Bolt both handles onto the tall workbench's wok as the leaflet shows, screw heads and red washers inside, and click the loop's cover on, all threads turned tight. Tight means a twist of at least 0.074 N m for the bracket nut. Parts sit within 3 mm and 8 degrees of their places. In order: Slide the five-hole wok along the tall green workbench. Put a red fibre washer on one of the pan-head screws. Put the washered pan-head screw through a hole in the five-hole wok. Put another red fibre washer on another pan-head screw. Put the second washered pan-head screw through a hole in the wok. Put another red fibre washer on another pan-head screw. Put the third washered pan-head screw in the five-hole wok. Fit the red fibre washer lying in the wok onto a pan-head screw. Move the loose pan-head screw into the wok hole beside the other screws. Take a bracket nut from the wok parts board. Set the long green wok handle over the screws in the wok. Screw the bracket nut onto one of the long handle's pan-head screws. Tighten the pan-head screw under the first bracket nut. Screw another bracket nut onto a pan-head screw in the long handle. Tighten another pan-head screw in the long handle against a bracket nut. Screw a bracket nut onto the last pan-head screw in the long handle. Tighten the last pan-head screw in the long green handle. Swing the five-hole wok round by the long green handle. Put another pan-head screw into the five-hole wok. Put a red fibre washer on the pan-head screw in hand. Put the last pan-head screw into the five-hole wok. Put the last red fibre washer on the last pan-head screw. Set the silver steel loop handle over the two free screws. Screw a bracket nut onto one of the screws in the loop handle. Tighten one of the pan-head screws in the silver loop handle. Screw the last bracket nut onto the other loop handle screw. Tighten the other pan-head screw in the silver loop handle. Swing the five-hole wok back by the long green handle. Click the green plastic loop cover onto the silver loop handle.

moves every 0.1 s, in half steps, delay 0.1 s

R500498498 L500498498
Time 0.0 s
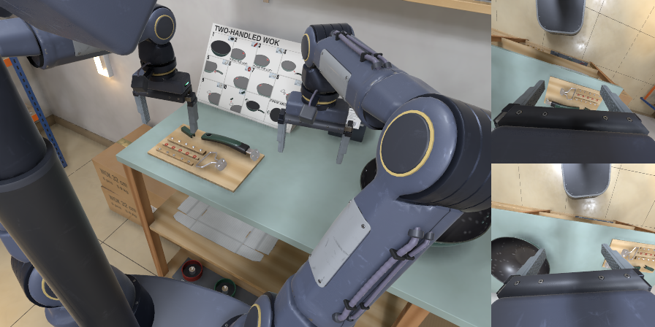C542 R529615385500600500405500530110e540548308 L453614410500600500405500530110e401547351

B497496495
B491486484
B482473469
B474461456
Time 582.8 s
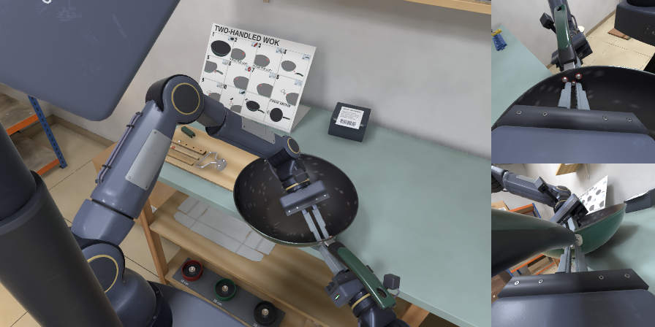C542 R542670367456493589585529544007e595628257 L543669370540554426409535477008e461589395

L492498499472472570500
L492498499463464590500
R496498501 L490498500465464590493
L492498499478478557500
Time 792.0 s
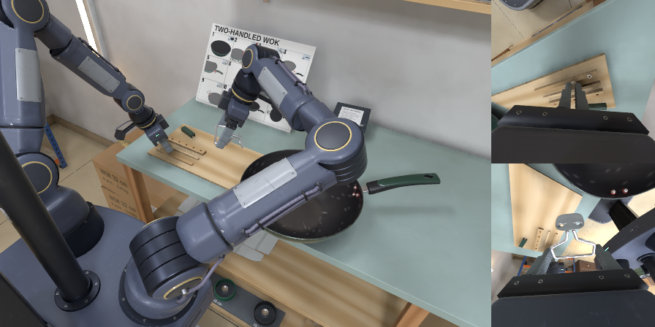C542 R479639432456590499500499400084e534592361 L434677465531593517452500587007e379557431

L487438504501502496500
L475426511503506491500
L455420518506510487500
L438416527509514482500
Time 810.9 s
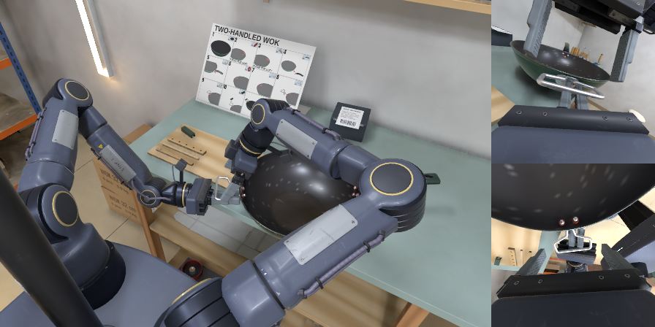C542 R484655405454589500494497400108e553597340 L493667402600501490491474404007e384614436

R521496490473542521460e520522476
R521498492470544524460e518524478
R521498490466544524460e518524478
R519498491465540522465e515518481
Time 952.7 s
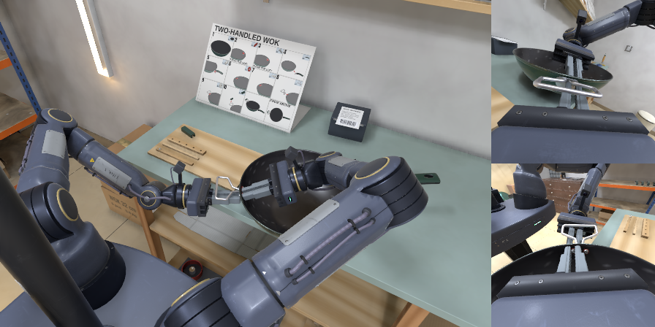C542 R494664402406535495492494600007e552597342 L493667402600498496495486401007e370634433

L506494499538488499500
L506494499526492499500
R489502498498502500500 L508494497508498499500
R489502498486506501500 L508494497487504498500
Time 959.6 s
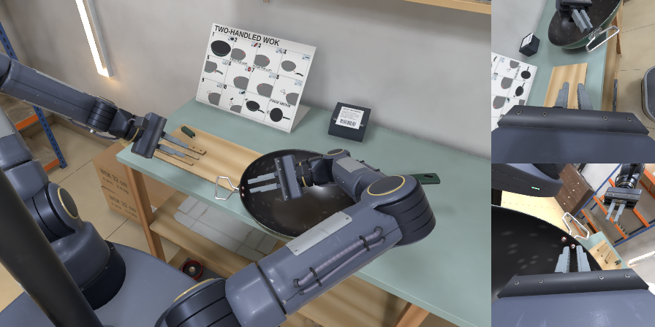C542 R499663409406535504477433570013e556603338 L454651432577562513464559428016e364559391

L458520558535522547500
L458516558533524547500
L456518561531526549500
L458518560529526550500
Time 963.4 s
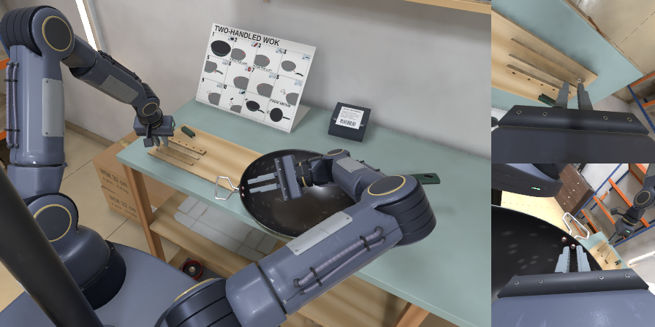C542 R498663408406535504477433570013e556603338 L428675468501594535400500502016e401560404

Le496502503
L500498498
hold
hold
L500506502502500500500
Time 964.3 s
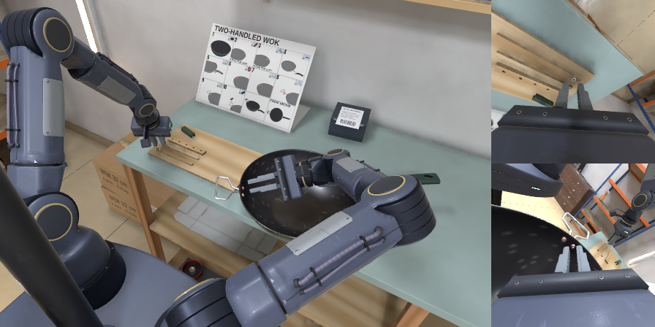C542 R498663408406535504477433570013e556603338 L426677470501593536400500502016e400561406

L502508498
L500506498
L498504498
L498502498
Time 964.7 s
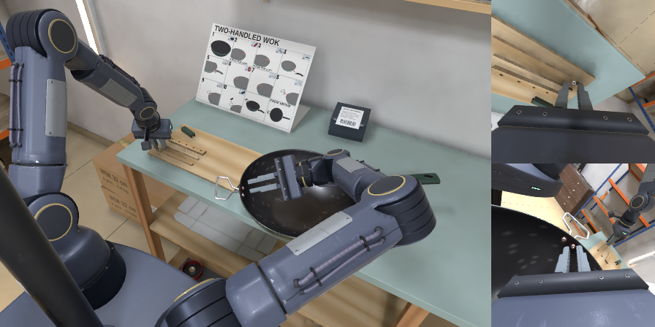C542 R498663408406535504477433570013e556603338 L426679470501593536400500502016e401562407

L500502498
hold
L500500498
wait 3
L500502498
hold
hold
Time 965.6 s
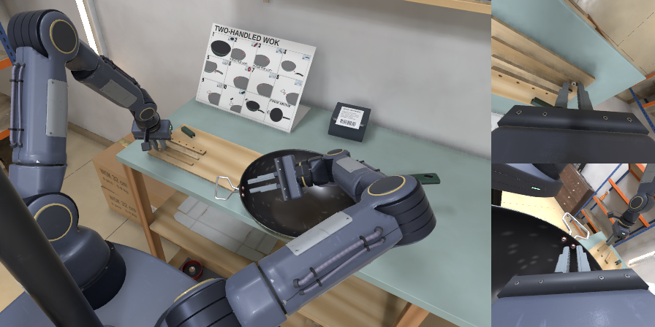C542 R498663408406535504477433570013e556603338 L426679470501593536400500502016e402562407

L500498498
L500496498500500500494
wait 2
L498498498500500500497
hold
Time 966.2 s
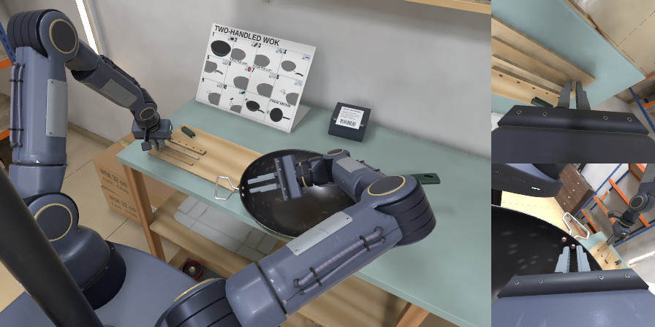C542 R498663408406535504477433570013e556603338 L426679470501593536400500502010e402562407

L500498500500500500497
hold
hold
hold
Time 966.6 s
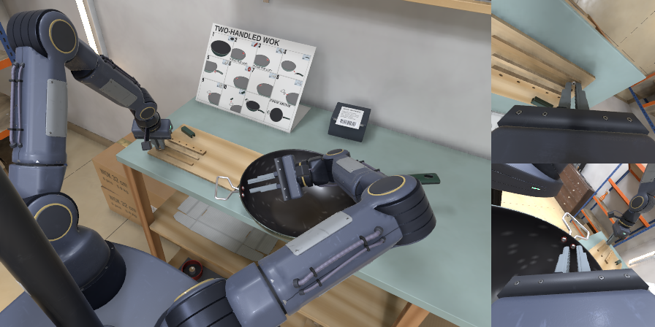C542 R498663408406535504477433570013e556603338 L426679470501593536400500502007e402562407

hold
L498492498
L500482498
L500466498
L501454496500500498500
L504448489499496492500
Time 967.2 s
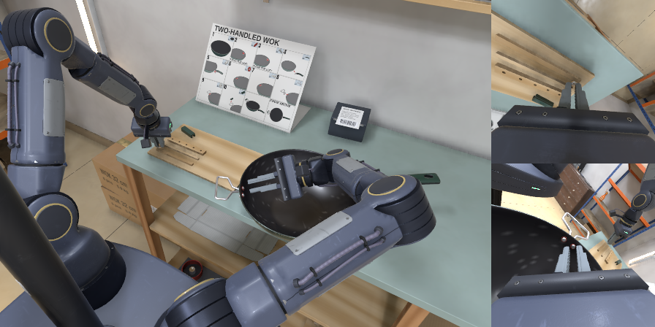C542 R498663408406535504477433570013e556603338 L426676470501593536400500502007e400560405

L513446481497490482500
L527456467492482469500
L536470453486474458500
L541478444483470450500
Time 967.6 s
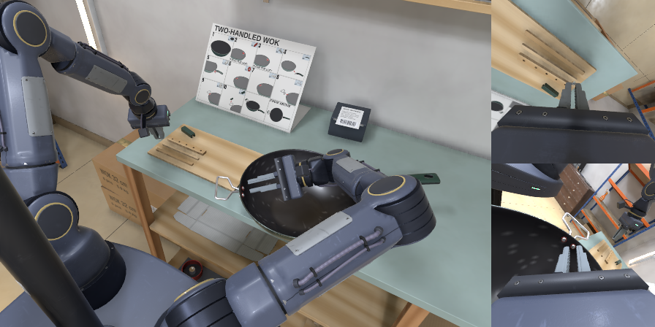C542 R498663408406535504477433570013e556603338 L429666467510594534401512496007e392556399

L543478444481470449500
L543478444479470449500
L543478444474470448500
L544476441472470448500
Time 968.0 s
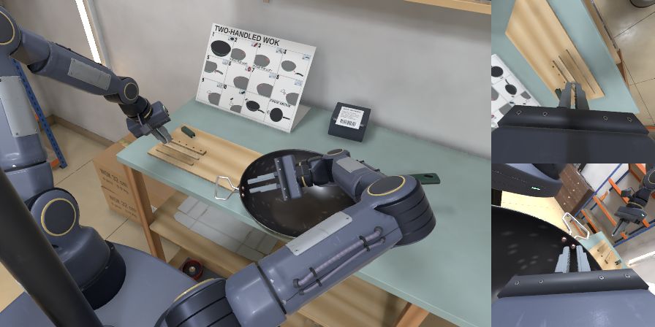C542 R498663408406535504477433570013e556603338 L438661455536589527414543472007e381555394

L544476441470472448500
L542476442469476451500
L540476442465476451500e437530509
L542474442463478452500e434538516
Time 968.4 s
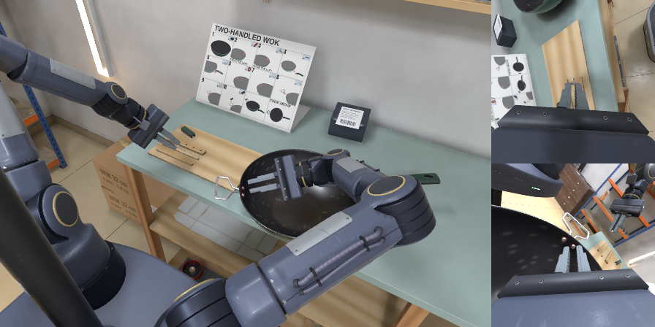C542 R498663408406535504477433570013e556603338 L447657444561577520441560446007e370557393

L542474442461480452500e431548521
L540474442459482454500e430560527
L538472442457484455500e424578532
L538470442457486455500
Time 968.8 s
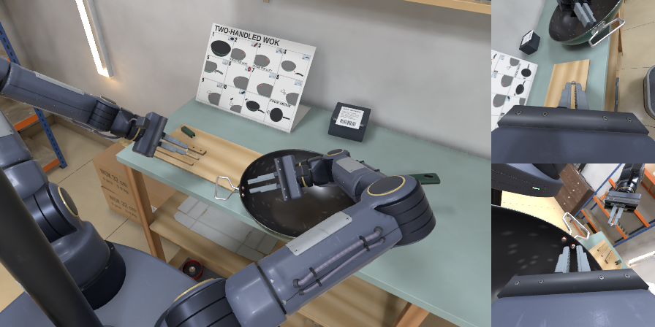C542 R498663408406535504477433570013e556603338 L455652432581558512471557423007e357566396

L538470442455488455500
L538470442454492458500
L536470443454494458500
L533474447458496461500
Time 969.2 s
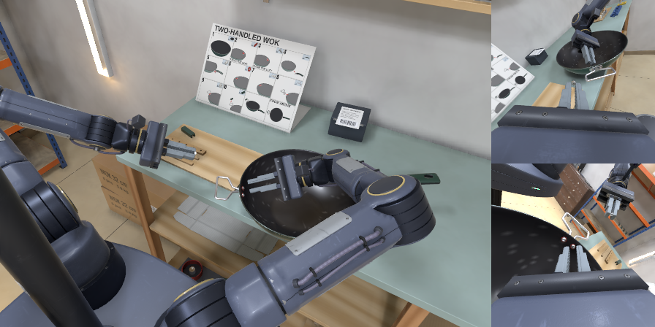C542 R498663408406535504477433570013e556603338 L463646421594533506493535407007e341589404

L528476452463500466500
L525486457466502471500
L520502466471502477500
L514522475481500483500
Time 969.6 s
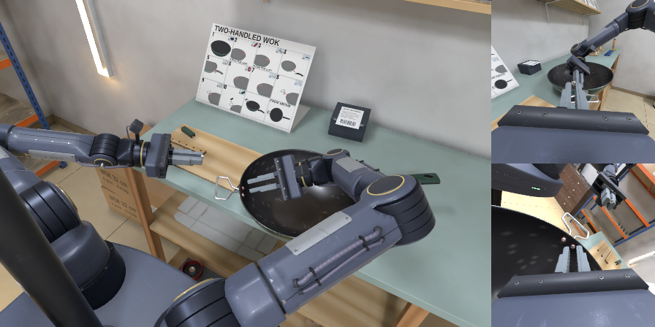C542 R498663409406535504477433570013e556603338 L469641412600510501500509400007e334626409

L507540484
L503554493498500498500
L500560498
L500560498
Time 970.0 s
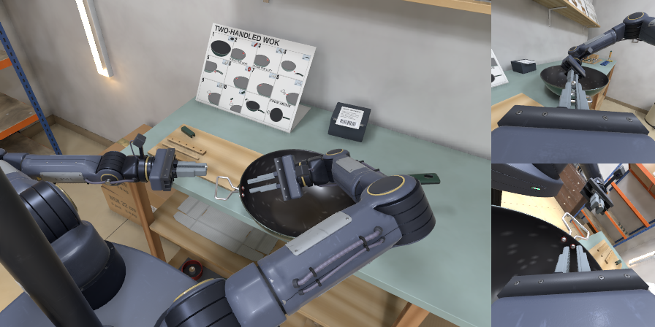C542 R498663408406535504477433570013e556603338 L471649409600502501501501400007e335646407

L500560498
L502556498
L504554497
L514544498
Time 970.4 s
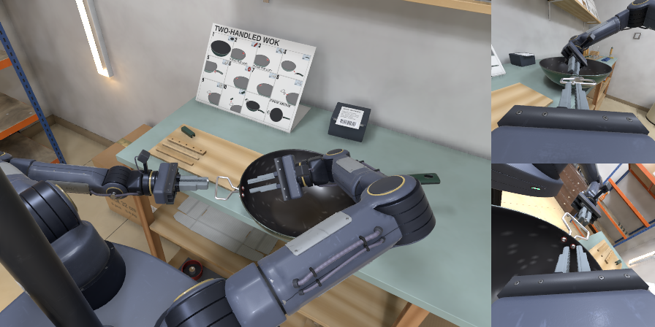C542 R498663408406535504477433570013e556603338 L472661409600502501501500400007e336648407

L530530499
L544514498
L553506499
L552502497
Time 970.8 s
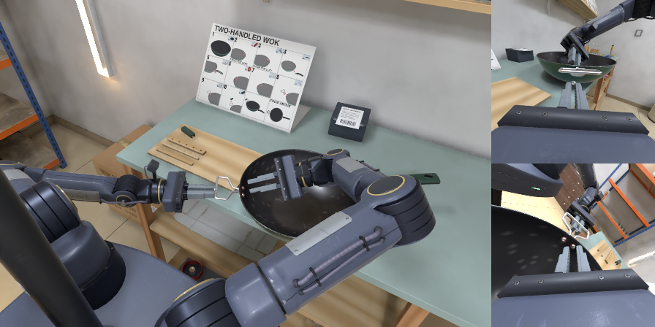C542 R498663408406535504477433570013e556603338 L477668409600502500500501400007e341658408

L544500498
L536498498
L524498498
L516500499
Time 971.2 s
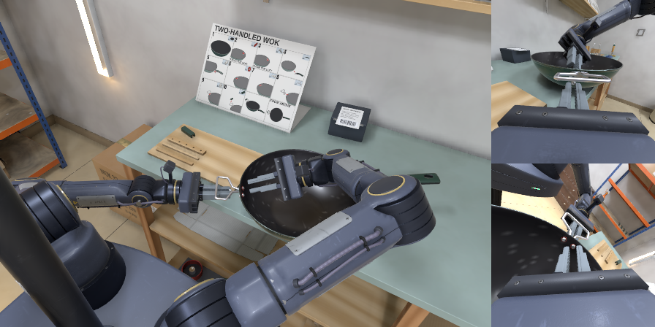C542 R498663408406535504477433570013e556603338 L487669409600502500500501400007e350672407

hold
hold
hold
L504496497
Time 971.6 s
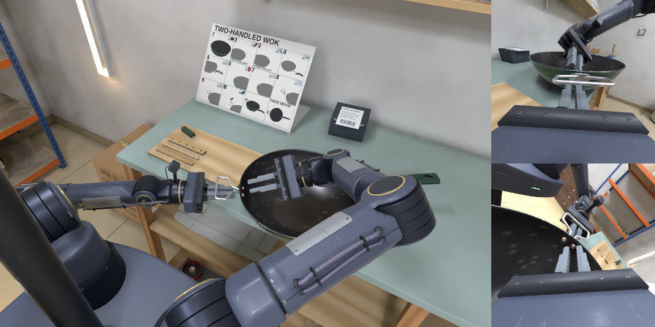C542 R498663408406535504477433570013e556603338 L489669409600502500500501400007e352675407

L508496499
L510496500
L508496501
hold
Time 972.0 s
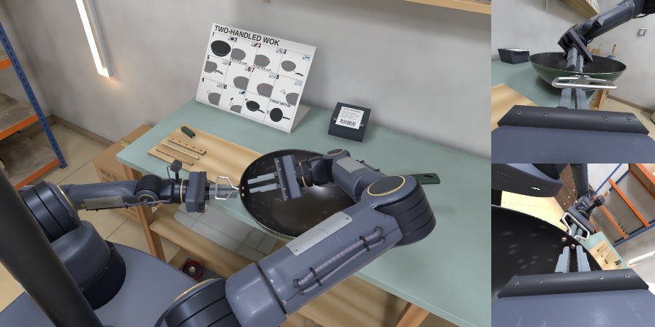C542 R498663408406535504477433570013e556603338 L491668409600502500500501400007e354676407

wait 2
L500498498498500500500
L502498498
hold
L502498498
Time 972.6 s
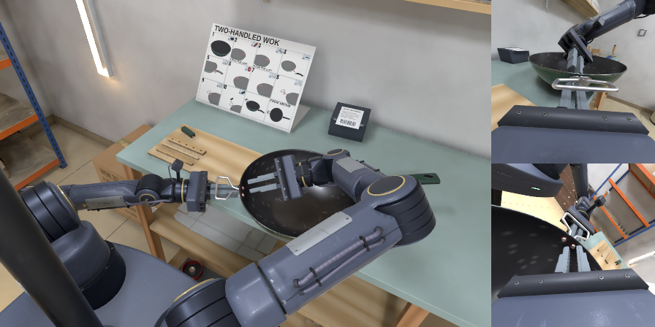C542 R498663408406535504477433570013e556603338 L491668409600503500500500400007e355677407

hold
L502498498
hold
L502498498
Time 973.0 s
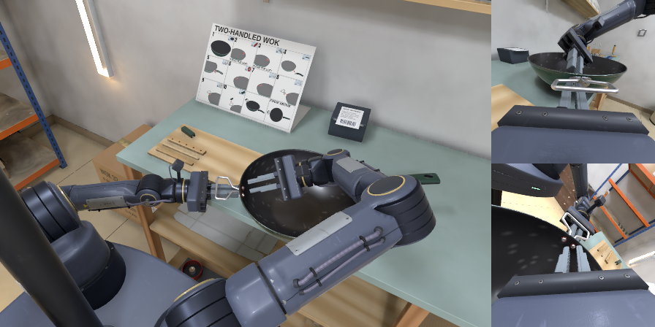C542 R498663408406535504477433570013e556603338 L491668409600503500500500400007e355677407

hold
L502498498500500498500
L502498498492504499500
L502498498484506501500
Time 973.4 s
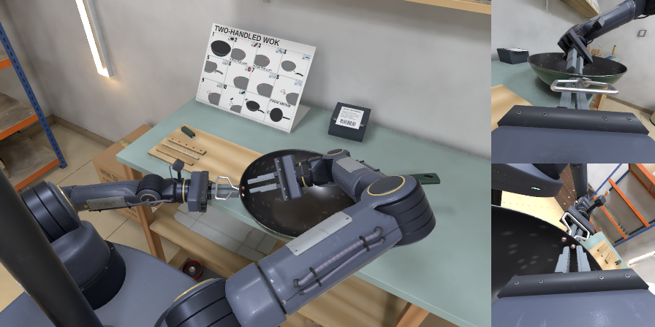C542 R498663408406535504477433570013e556603338 L492668409600502500500500400007e356678407

L502498498478508500500
L503498495478508500500
L502498498484506501500
L502498498488504500500
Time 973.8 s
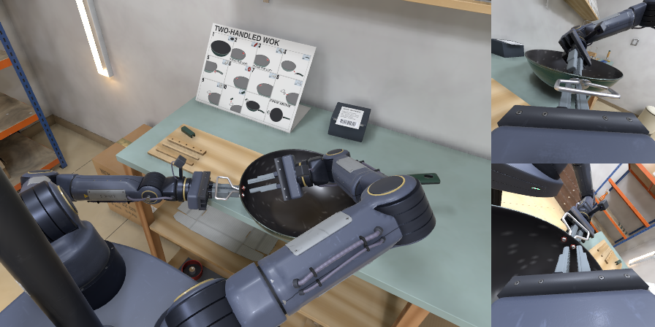C542 R498663408406535504477433570013e556603338 L492668409600502495495486401007e356668415

hold
hold
hold
R492502499532488498500
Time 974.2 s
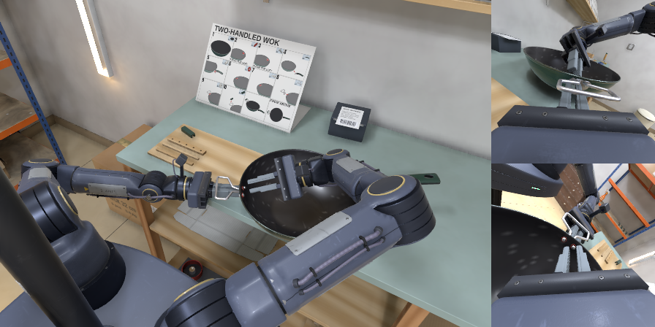C542 R498663408406535504477433570013e556603338 L492668409600501493494481402007e356663418

R486504501564476497500
R484504499581470496500
R487502498581470496500
R489502498581470496500e516544487
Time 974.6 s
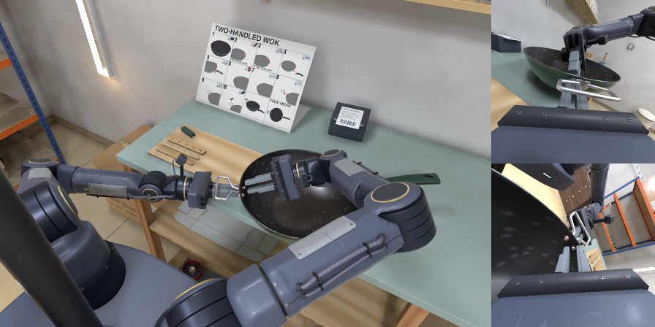C542 R496664409406535504469413538013e558607337 L492668409600501493494481402007e356663418

R493502497577472496500e514540487
R498500498548482497500
R498500498
hold
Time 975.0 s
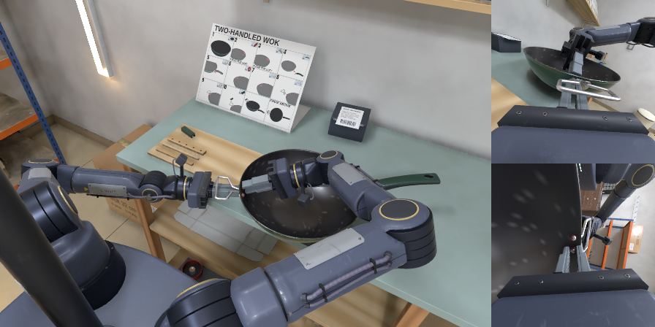C542 R495664409406535504465407487013e560614334 L492668408600501493494481402007e356663418

R500500498500500500500
R500498498
hold
R500498498
R502498498500500500493
hold
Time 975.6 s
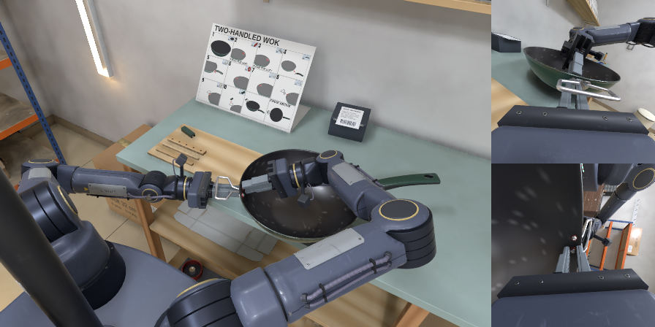C542 R495664409406535504465408485013e560614335 L492668408600501493494481402007e356663418

hold
hold
R498498498492502501500
R498500498456516504500
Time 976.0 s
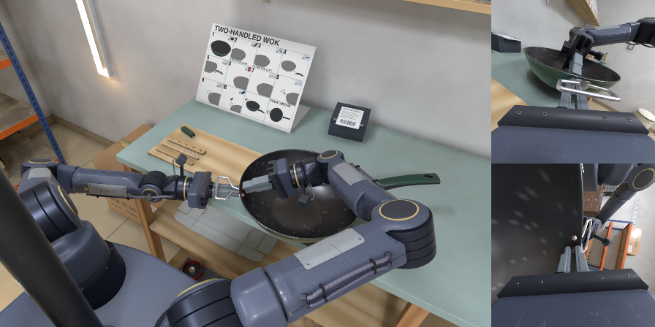C542 R495664409406535504465408486008e560614334 L493668408600501493494481402007e356663418

R498500498416532505500
R498500498391542505500
R498500498387542504500
R498500498385542504500e478462522
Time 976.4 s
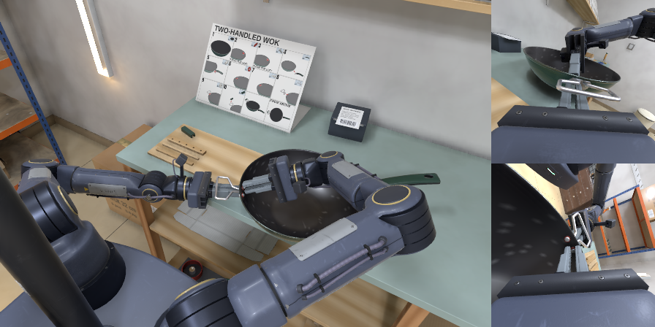C542 R495664409406534504471417547008e558608337 L492668409600501493494481402007e356663418

R498500498387542506500
R498500498387542506500
R498500498389542506500
R498500498387542504500
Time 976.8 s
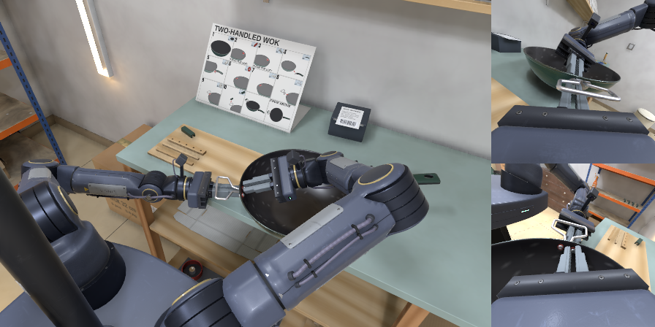C542 R495664409406534504495477597008e553600341 L492668408600501493494481402007e356664418

R498500498385542504500
R498500498389540506500
R498500498389542506500
R500500498389542504500
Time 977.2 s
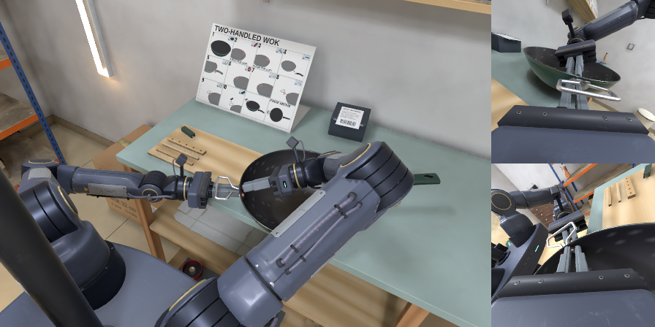C542 R495664409406534504523554581008e547593346 L492668408600501493494481402007e356664418

R499500496385542504500
R499498496387542506500e475486521
R498498498395540505500
R498498498434524504500
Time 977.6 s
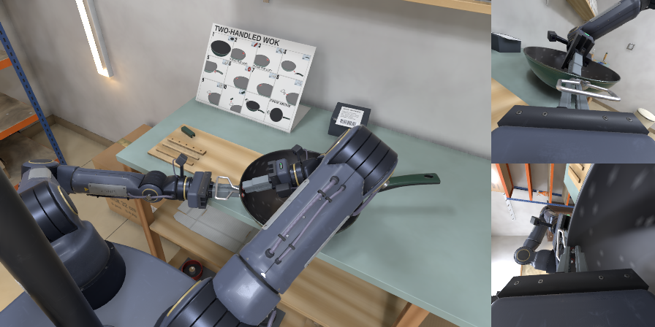C542 R495664409406535504535593509008e541589351 L493668408600501493494481402007e356664418

R498498498472510501500
hold
R499498496500500500500
R499498496500500502505
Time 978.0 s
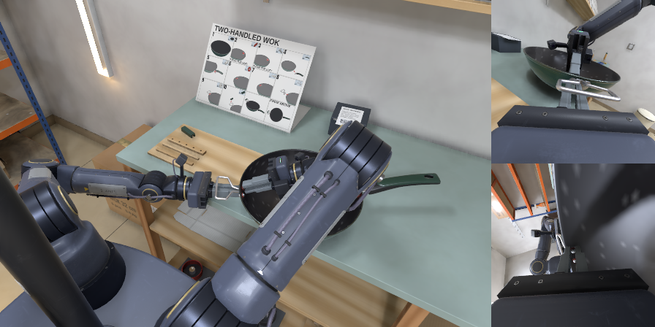C542 R495664409407535504535593487008e539588352 L492668409600501493494481402007e356663418

hold
hold
hold
R500500500508496499500
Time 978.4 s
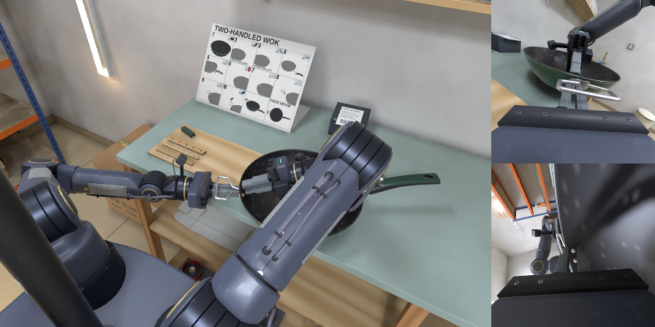C542 R495664409406535504534593487013e539588352 L492668408600501493494481402007e356663418

R500500500544482496500
R500500498586468495500
R502498498609460495500
R501498496613458496500
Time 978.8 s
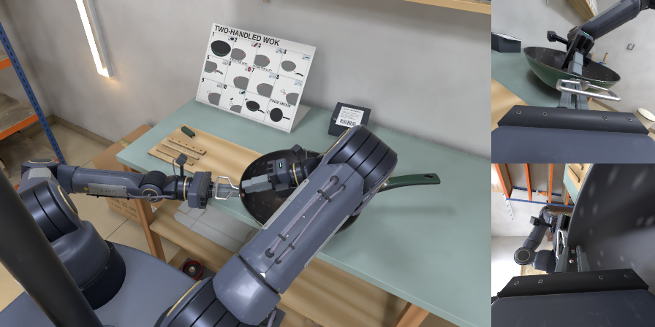C542 R495664409406535504535589529013e541589351 L493668408600501493494481402007e356663418

R500498498611458494500
R500500498613458494500e532528476
R500498498613458494500
R502498498613458494500
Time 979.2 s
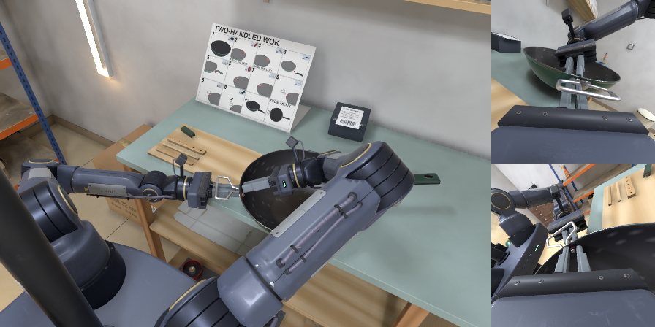C542 R495664409406535504517537591013e547593346 L493668409600501493494481402007e356663418

R500498498611458494500
R500500498613458496500
R500500498611458494500
R500500498615458494500e528544477
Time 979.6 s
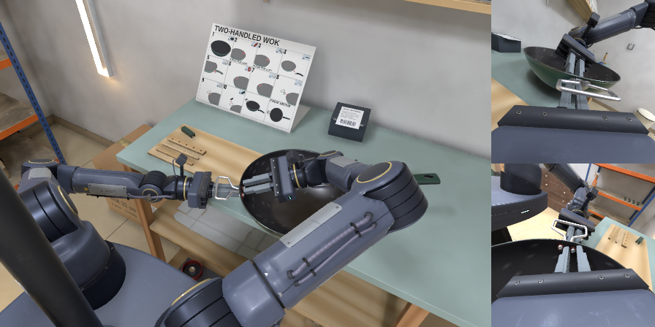C542 R495664409406535504489460591013e553599342 L493668409600501493494481402007e356663418

R500498498613458494500
R499498496611458494500
R500498498613458494500
R498498498607460495493
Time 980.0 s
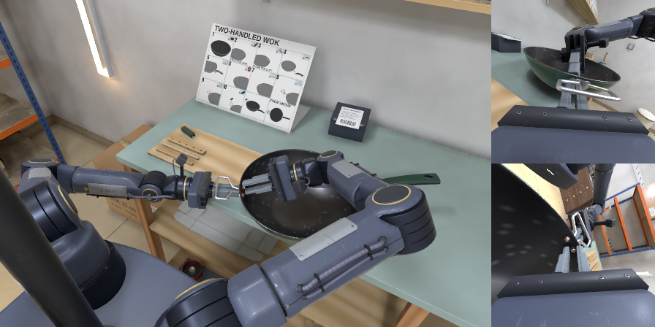C542 R495664409406535504467410528013e558608337 L493668408600501493494481402007e356663418

R500500498566474496500
R500498498528488499500
hold
hold
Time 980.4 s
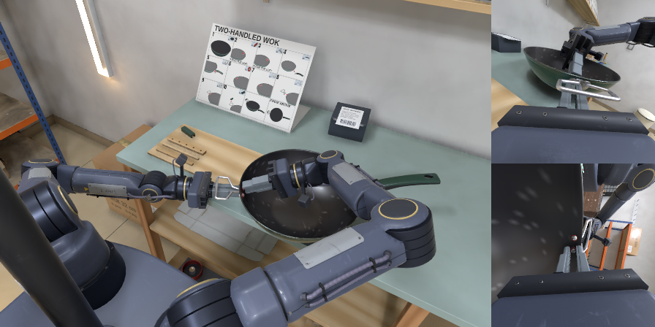C542 R495664409406535503465407485008e560614335 L493668408600501493494481402007e356663418

hold
R500498498492504499500
R500498498456518502497
R500498498416532505500
